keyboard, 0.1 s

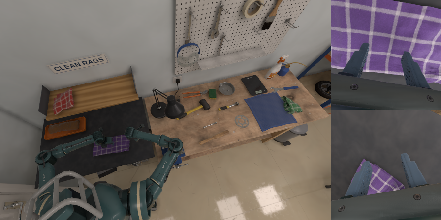R -277 1117 383, -7 97 23, 78 20 -60, 50. L -493 1171 332, -2 100 3, 99 2 10, 55. Base. Camera 1218, -4 88 47, 100 4 0

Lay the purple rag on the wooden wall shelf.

R> d4 r2 w1 i1 q2 l1 L> d2 f9 w1 k1 q1
